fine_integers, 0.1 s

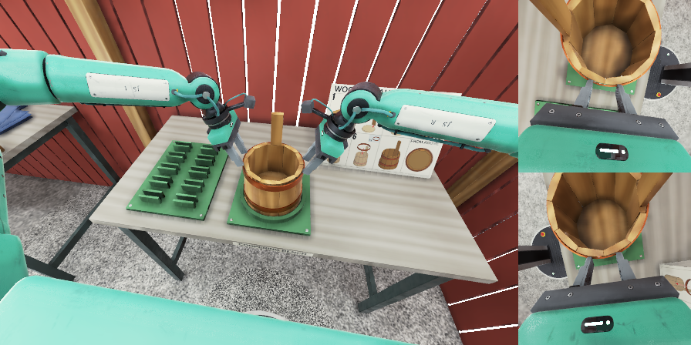R 553 -64 978, 0 37 -93, 100 -1 0, 44. L 554 129 980, 0 -38 -93, -100 1 0, 44. Base. Camera 130 12 1389, 66 10 -74, 15 -99 0
55290,-6387,97810,-20266,-19999,-3844,4391,55377,12938,97974,20031,-20192,3955,4386,0,0,0

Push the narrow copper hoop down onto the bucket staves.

55148,-6526,96728,-20250,-19998,-3754,4364,55222,12853,96775,20039,-20213,3885,4378,3,4,-1
